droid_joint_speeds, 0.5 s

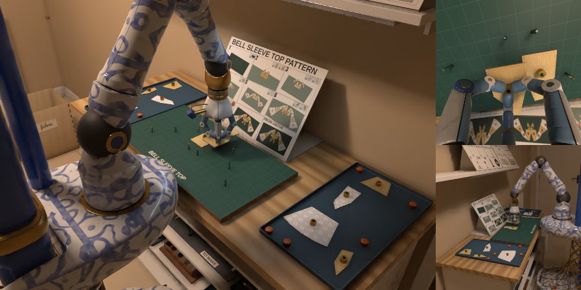R joints -1 28 13 119 -11 34 -27, 452 78 51, 1 -1 -100, 66 75 0, 9, tips 0 -13 131, 11 6 132, -11 6 132. Torso joints 508. Base. Camera -213 -680 693, 55 63 -55, 75 -66 0

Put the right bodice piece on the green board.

[0.03, 0.02, 0.01, 0.02, 0.00, -0.02, -0.05, 1.00, 0.000, 0.000, 0.000, 0.000, 0.000, 0.000, 0.001, 0.003, 0.002, 0.000, 0.000, 0.000, 0.000]
